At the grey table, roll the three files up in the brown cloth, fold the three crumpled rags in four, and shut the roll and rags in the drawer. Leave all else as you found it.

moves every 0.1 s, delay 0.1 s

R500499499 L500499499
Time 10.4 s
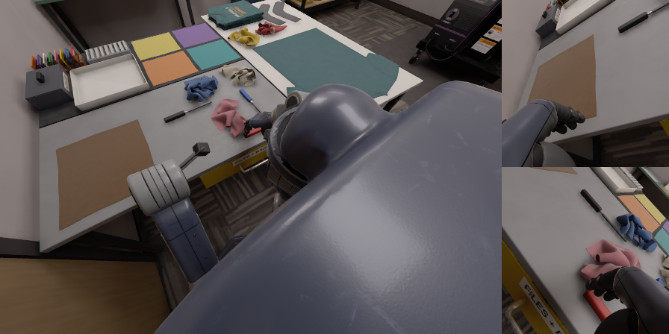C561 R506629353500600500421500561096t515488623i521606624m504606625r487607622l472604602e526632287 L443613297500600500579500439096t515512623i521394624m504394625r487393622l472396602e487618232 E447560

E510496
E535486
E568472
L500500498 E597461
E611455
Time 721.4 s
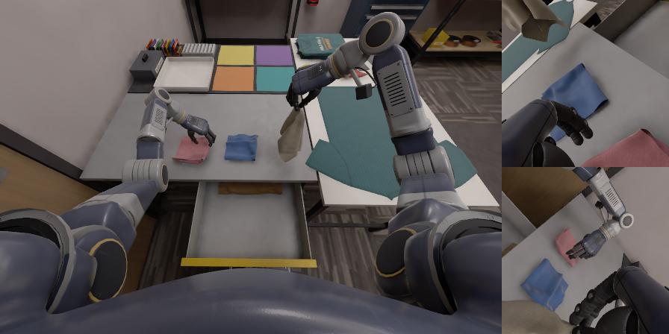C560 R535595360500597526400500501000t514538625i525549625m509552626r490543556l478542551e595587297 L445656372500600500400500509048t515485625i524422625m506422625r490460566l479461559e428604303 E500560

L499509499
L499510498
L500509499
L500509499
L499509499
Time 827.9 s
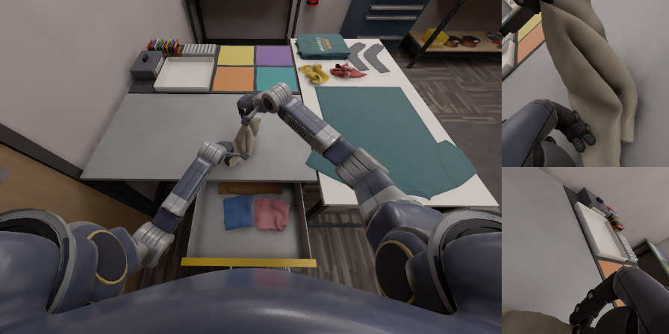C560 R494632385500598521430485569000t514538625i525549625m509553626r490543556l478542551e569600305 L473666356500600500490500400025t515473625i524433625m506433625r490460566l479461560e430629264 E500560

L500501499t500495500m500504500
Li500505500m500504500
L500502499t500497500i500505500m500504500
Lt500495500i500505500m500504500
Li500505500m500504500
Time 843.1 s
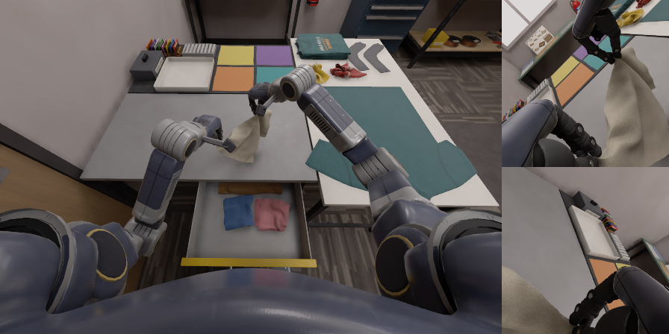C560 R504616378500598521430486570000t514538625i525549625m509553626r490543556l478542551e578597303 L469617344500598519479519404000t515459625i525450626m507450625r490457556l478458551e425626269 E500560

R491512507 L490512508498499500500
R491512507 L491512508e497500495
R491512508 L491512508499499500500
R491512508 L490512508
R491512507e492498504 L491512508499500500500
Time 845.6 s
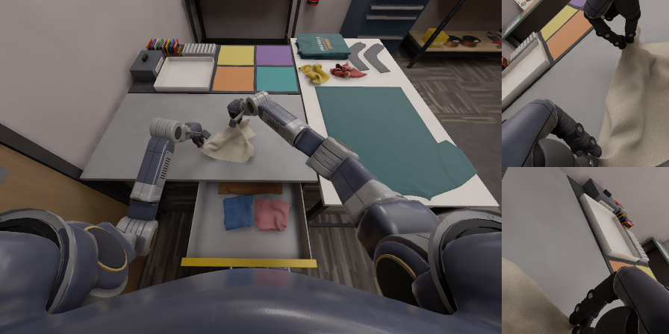C560 R482649398500598521430486570000t514538625i525549625m509553626r490543556l478542551e550596310 L443649365500600501490501400000t515459625i525450626m507450625r490457556l478458551e420625269 E500560

R500501499
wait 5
L501499499
hold
hold
L501499499
hold
hold
hold
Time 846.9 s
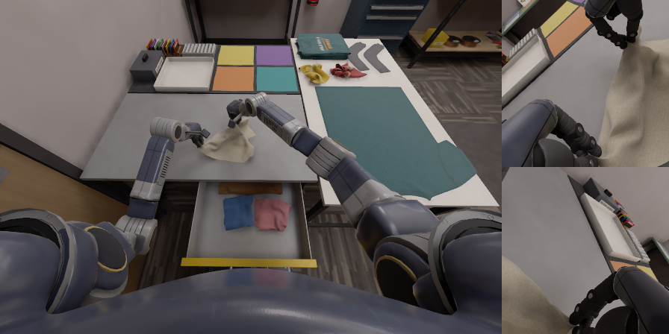C560 R481650399500598521430485570000t514538625i525549625m509553626r490543556l478542551e549596310 L443650366500600500491500400000t515459625i525450626m507450625r490457556l478458551e420624269 E500560

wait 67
Rt503526489i496491496m496489494r500500501l500500501
Rt502510495i499503499m497500497r500500503l500500503
Rt501490499i501519502m499514500r500498507l500499505
Rt501483500i501519500m500518500r500497508l501498504
Rt500480501i499517500m500517501l500499503
Rt500490500i499507499m500508500r500499503
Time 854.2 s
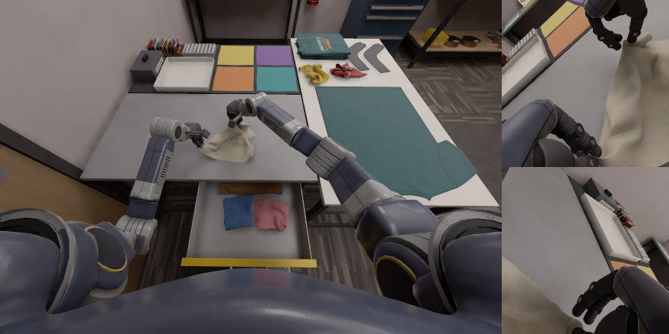C560 R481650399500598521430485570018t515531624i525565626m506565625r490541563l478541555e549596310 L443650366500600500491500400000t515459625i525450626m507450625r490457556l478458551e420624269 E500560

Rm500502500r500500502l500500502
hold
Rl501499503
hold
R501498499
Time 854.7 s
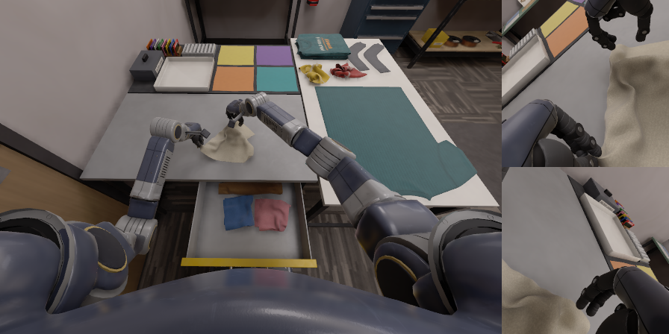C560 R481650399500598521430485570036t515521624i524572625m506572625r490540566l478540558e549596310 L443650366500600500491500400000t515459625i525450626m507450625r490457556l478458551e420624269 E500560

hold
R501498499
R501497498
R501496497
R503494495
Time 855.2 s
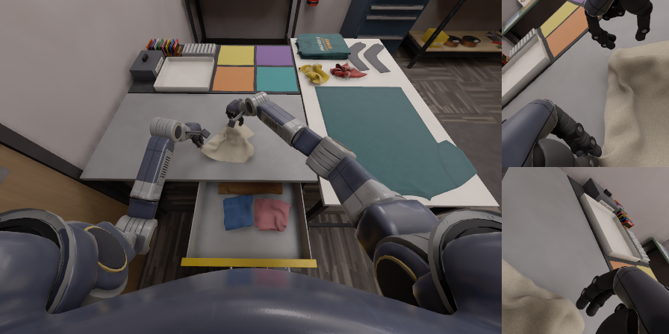C560 R482649399500598521430485570036t515521624i524572625m506572625r490540566l479539560e549595310 L443650366500600500491500400000t515459625i525450626m507450625r490457556l478458551e420624269 E500560

R505493493
R505492493
R505491493
R505491493e510499500
R505493490
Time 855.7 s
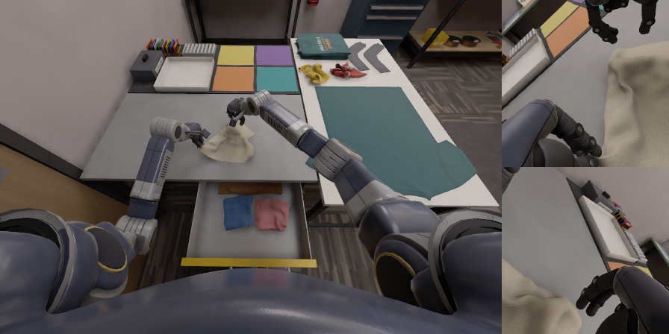C560 R483645396500598521430485570036t515521624i524572625m506572625r490540566l479539560e554597309 L442650366500600500491500400000t515459625i525450626m507450625r490457556l478458551e420624269 E500560

R506496487499501500500
R507499483497501500500
R508500479496501500500
R508501478496501500500
R508502478496501500500
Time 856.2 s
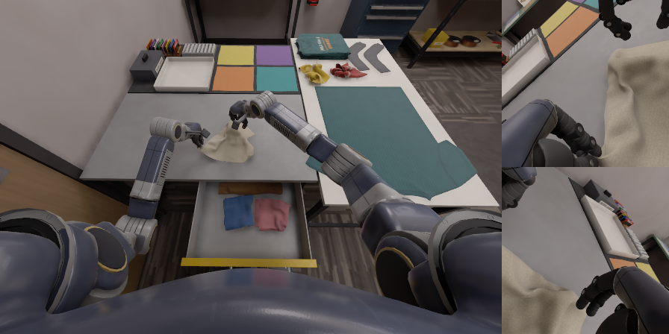C560 R486644388500598518431488571036t515521624i524572625m506572625r490540566l479539560e561600307 L443649366500600500491500400000t515459625i525450626m507450625r490457556l478458551e420624269 E500560

R508502478496501500500
R508502477496500500500
R508502477496500500500e511505492
R508502478495501500500
R508502478495501500500
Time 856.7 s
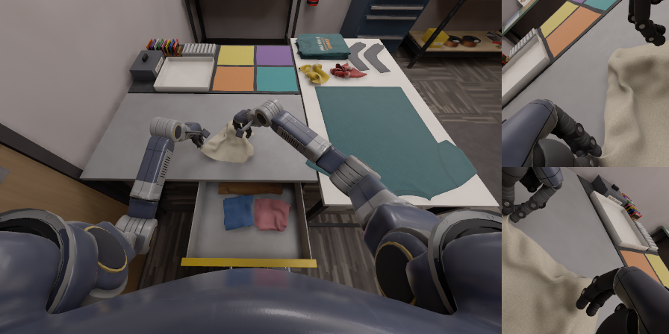C560 R491645376500599511432493572036t515521624i524572625m506572625r490540566l479539560e567605301 L442650366500600500491500400000t515459625i525450626m507450625r490457556l478458551e420624269 E500560

R508502478496501500500
R508502478496501500500
R508502479496501500500
R507503481497501500500
R505506485498500500500
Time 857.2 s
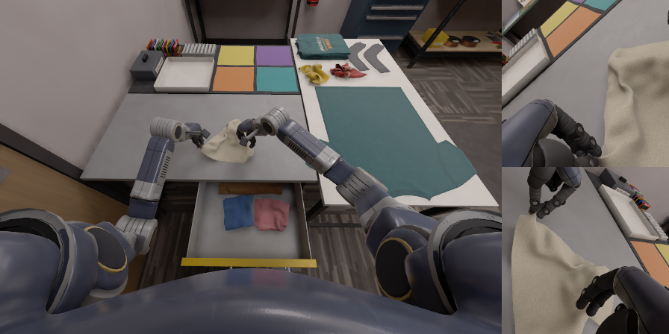C560 R495647364500600503433498574036t515521624i524572625m506572625r490540566l479539560e572610295 L442650366500600500491500400000t515459625i525450626m507450625r490457556l478458551e420624269 E500560

R503509489498500500500
R502509491
R502508493
R502507495
R501504496
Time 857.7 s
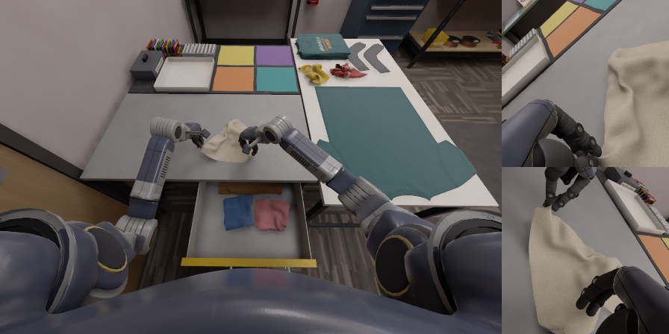C560 R496651358500600500434500575036t515521624i524572625m506572625r490540566l479539560e573614289 L442650366500600500491500400000t515459625i525450626m507450625r490457556l478458551e420624269 E500560

R500501498
R500500499
hold
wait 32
R500503500
R500507500500499500500e501499502
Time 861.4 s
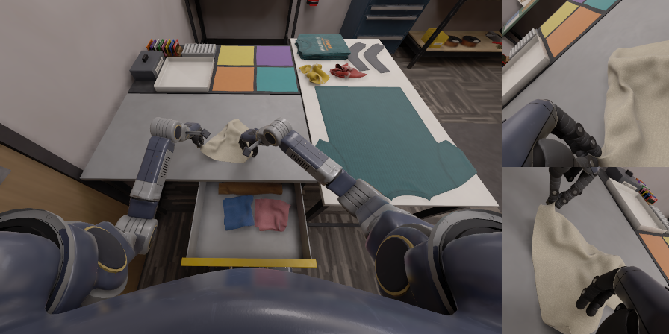C560 R497653357500600500434500575036t515521624i524572625m506572625r490540566l479539560e573614289 L442650366500600500491500400000t515459625i525450626m507450625r490457556l478458551e420624269 E500560

R499510500500498500500
R500512502501498500500
R499513501
R499513500500499500500
R499511500
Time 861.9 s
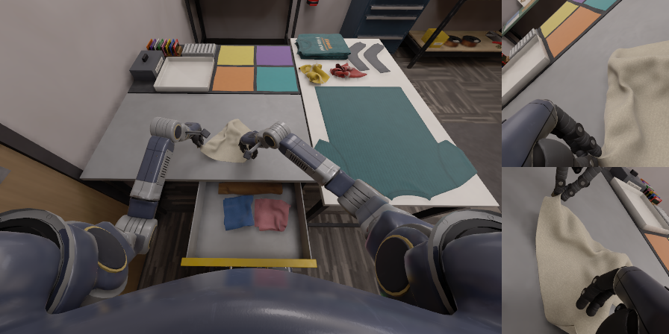C560 R496659358500600500432500573036t515521624i524572625m506572625r490540566l479539560e573615288 L442649366500600500491500400000t515459625i525450626m507450625r490457556l478458551e420624269 E500560

R500510500
R500509500
R500509499
R500507499
R500504499
